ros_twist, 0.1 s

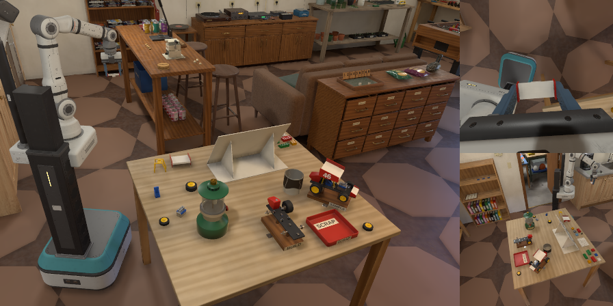R 387 -169 379, 0 0 -100, 35 -94 0, 65. Base. Camera -1584 -925 1148, 84 2 -54, 6 -100 5

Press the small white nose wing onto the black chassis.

twist: {linear: {x: 0.000, y: 0.000, z: 0.000}, angular: {x: 0.00, y: 0.00, z: 0.00}}
gripper: {position: 0.055}
cmd_vel: {linear: {x: -0.254, y: 0.030}, angular: {z: 0.56}}
